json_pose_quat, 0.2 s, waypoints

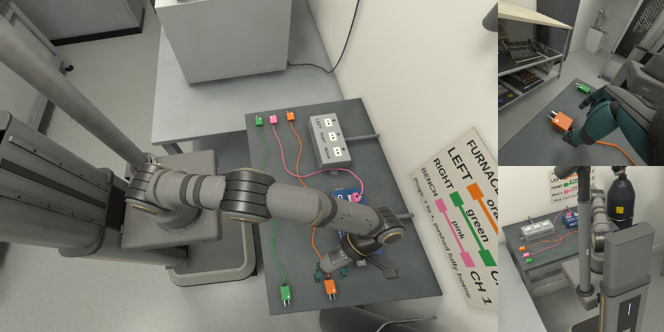R 459 -235 39, 2 -42 -91, -100 -4 0, 31, tips 13 9 104, 13 70 105, 5 37 62. Base. Camera 305 -212 732, -3 43 -90, 99 -10 -8
{"arm": {"position": [0.459, -0.235, 0.039], "rotation": [0.150, 0.705, -0.676, 0.155], "gripper": 0.031, "thumb": [0.013, 0.009, 0.104], "index": [0.013, 0.070, 0.105], "middle": [0.005, 0.037, 0.062]}, "base": [0.000, 0.000, 0.000]}

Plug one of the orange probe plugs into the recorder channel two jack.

{"arm": {"position": [0.461, -0.243, 0.020], "rotation": [0.151, 0.696, -0.686, 0.153], "gripper": 0.026, "thumb": [0.013, 0.014, 0.104], "index": [0.013, 0.066, 0.105]}}
